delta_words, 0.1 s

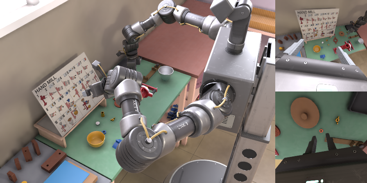R -18 1156 1506, 10 100 -2, 15 1 99, 32. L -151 792 937, -40 66 64, 85 0 53, 110. Base. Camera 1908, 0 65 76, 100 0 0

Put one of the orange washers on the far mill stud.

R down 3 tipaway 0 L right 0
